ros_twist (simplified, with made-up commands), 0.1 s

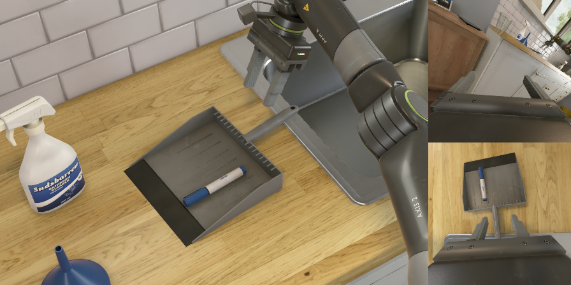R 431 -723 1032, 29 33 -90, 70 -72 -4, 52. L 598 347 810, 36 -93 -7, -83 -35 43, 110. Camera 258 177 1917, 19 -64 -74, -97 -22 -6

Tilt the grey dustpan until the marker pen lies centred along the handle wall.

right_twist: {linear: {x: -0.012, y: -0.020, z: -0.062}, angular: {x: 0.04, y: -0.12, z: 0.25}}
right_gripper: {position: 0.052}
left_twist: {linear: {x: 0.000, y: 0.000, z: 0.000}, angular: {x: 0.00, y: 0.00, z: 0.00}}
left_gripper: {position: 0.110}
